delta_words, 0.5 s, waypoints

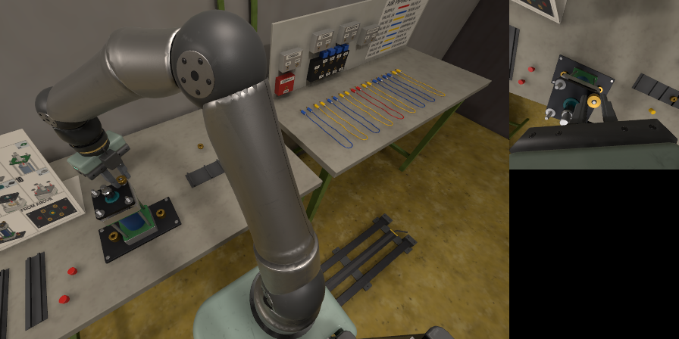R -356 475 349, 0 100 0, 47 0 88, 23. Base. Camera 678, 0 78 63, 100 0 0

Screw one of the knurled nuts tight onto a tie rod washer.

R right 0 cw 64 close 23
